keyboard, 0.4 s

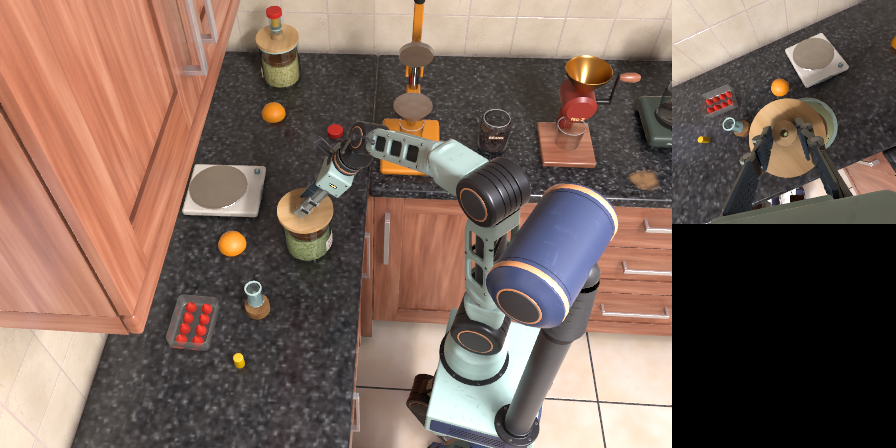R -117 1210 1023, -53 84 13, 25 0 97, 39. Base. Camera 1445, -3 78 62, 100 4 0

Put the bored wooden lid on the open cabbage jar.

> d2 f12 w13 e1 x39
